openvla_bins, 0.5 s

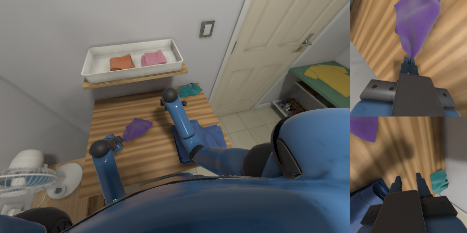R -50 -67 770, -11 14 98, -5 -99 13, 41. L -335 149 704, -12 7 99, 65 76 3, 4. Base. Camera 1505, 0 -55 -83

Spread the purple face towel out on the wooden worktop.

128 128 128 128 128 128 110 128 128 128 128 128 128 6 127 129 128
